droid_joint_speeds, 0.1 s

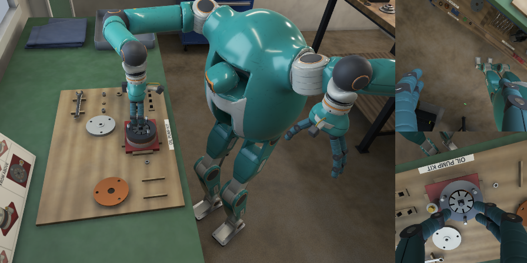R joints 86 50 -59 109 90 -98 26, 425 -104 127, -1 2 -100, 64 77 1, 40, tips 0 -26 146, 12 29 148, -12 32 146. L joints 95 129 -61 134 -57 96 -59, 233 399 265, 1 0 -100, 0 -100 0, 126, tips 0 75 145, 12 -74 147, -12 -74 147. Torso joints 471. Base. Camera 825 577 822, -51 -51 -69, -75 65 7

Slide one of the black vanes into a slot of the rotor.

[0.00, 0.00, 0.00, 0.00, 0.00, 0.00, 0.00, 0.82, 0.000, 0.000, 0.000, 0.000, -0.056, -0.009, 0.000, 0.000, 0.000, 0.00, 0.00, 0.00, 0.00, 0.00, 0.00, 0.00, 0.00, 0.000, 0.000, 0.000, 0.000, 0.000, 0.000, 0.000, 0.000, 0.000, 0.000, 0.000, 0.000, 0.00]
